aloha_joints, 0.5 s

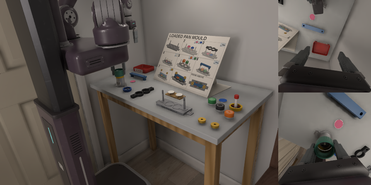R joints -54 42 36 81 0 22 -167, 297 136 84, -1 0 -100, 65 -76 0, 57. L joints 5 32 17 92 0 40 0, 487 227 234, 1 0 -100, -8 100 0, 94. Torso joints 805. Base. Camera -385 -835 449, 59 70 -40, 73 -68 -10
[0.086, 0.551, 0.288, 1.603, -0.003, 0.690, -0.004, 1.00, -0.940, 0.734, 0.621, 1.406, 0.008, 0.386, -2.913, 0.61, 0.805, 0.000, 0.000, 0.000]

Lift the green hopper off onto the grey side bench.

[0.086, 0.552, 0.288, 1.602, -0.003, 0.690, -0.004, 1.00, -0.740, 0.644, 0.678, 1.518, -0.012, 0.310, -2.791, 0.49, 0.805, 0.000, 0.000, 0.000]
